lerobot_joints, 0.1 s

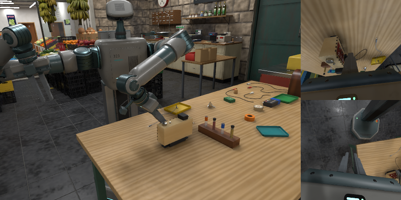R joints 72 79 -43 120 -65 114 -127, 397 -436 209, -10 18 -98, 10 98 17, 20. L joints 104 -8 -117 73 -72 105 -7, 583 16 76, -11 61 -79, -98 -19 -1, 0. Torso joints 619. Base. Camera 1307 -343 479, -87 36 -34, 39 92 -4
{"right_j1.pos": 71.9, "right_j2.pos": 78.6, "right_j3.pos": -42.7, "right_j4.pos": 119.6, "right_j5.pos": -65.2, "right_j6.pos": 114.0, "right_j7.pos": -127.1, "right_grip.pos": 16, "left_j1.pos": 103.6, "left_j2.pos": -7.7, "left_j3.pos": -117.3, "left_j4.pos": 72.6, "left_j5.pos": -71.7, "left_j6.pos": 105.2, "left_j7.pos": -6.5, "left_grip.pos": 0, "t1.pos": 619.2, "forward.pos": 0.0, "left.pos": 0.0, "turn_left.pos": 0.0}

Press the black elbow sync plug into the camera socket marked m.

{"right_j1.pos": 71.9, "right_j2.pos": 78.6, "right_j3.pos": -42.7, "right_j4.pos": 119.6, "right_j5.pos": -65.2, "right_j6.pos": 114.0, "right_j7.pos": -127.1, "right_grip.pos": 16, "left_j1.pos": 103.3, "left_j2.pos": -7.4, "left_j3.pos": -117.6, "left_j4.pos": 73.0, "left_j5.pos": -72.0, "left_j6.pos": 104.8, "left_j7.pos": -6.4, "left_grip.pos": 0, "t1.pos": 619.2, "forward.pos": 0.0, "left.pos": 0.1, "turn_left.pos": 0.0}
